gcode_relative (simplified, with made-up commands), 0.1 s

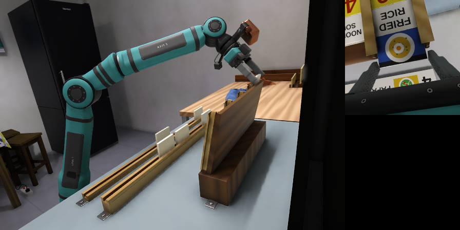R 732 488 261, 68 6 -73, -10 100 0, 97. Camera 980 -239 373, -65 70 -30, 76 65 -11

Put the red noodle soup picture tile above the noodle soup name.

G91 G1 X-9.3 Y-0.8 Z5.5
